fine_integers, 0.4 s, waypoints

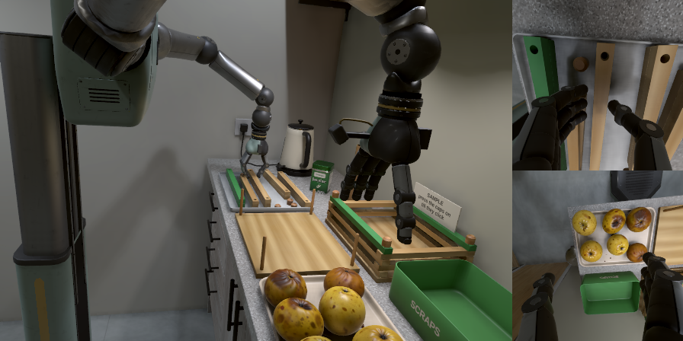R 504 -453 302, 0 0 -100, 0 100 0, 126, tips 0 -75 145, 23 74 147, 0 74 147, -23 74 147. L 498 474 46, -7 -1 -100, 100 1 -7, 30, tips 0 25 145, 23 -23 147, 0 -23 147, -23 -23 147. Base. Camera 198 -934 521, 21 93 -31, 98 -19 8
50431,-45288,30243,-7,-31400,-6,12610,0,-7531,14509,2303,7366,14673,0,7366,14673,-2303,7366,14673,49804,47423,4560,-21835,-21965,815,3027,0,2482,14542,2303,-2318,14687,0,-2315,14683,-2303,-2305,14682,0,0,0

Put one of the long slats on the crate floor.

50445,-45288,30236,-7,-31399,-7,12610,0,-7528,14510,2303,7360,14675,0,7360,14675,-2303,7360,14675,50144,47330,3811,-21667,-21996,707,2639,0,2283,14542,2303,-2118,14687,0,-2114,14683,-2303,-2104,14682,0,-3,-2
